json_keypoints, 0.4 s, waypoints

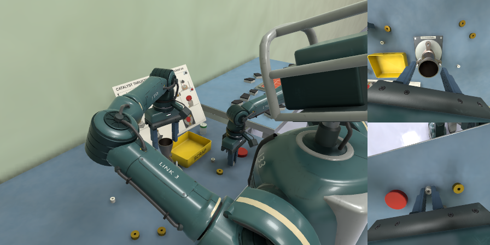R 347 -256 19, 0 0 -100, 0 100 0, 14. L 463 -3 197, 0 0 -100, 25 97 0, 63. Base. Camera -29 497 672, 55 -67 -50, -77 -64 0
{"right": {"points": [347.1, -255.1, 139.3, 347.0, -272.8, 19.4, 346.9, -238.4, 19.2]}, "left": {"points": [462.4, -3.4, 316.8, 473.1, 37.1, 196.9, 452.3, -43.2, 196.6]}, "base": [0.0, 0.0, 0.000]}

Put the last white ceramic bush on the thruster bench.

{"right": {"points": [346.9, -255.0, 133.9, 347.0, -270.0, 14.0, 346.9, -241.1, 13.9]}, "left": {"points": [462.5, -4.1, 304.6, 473.2, 36.3, 184.7, 452.4, -43.9, 184.5]}}
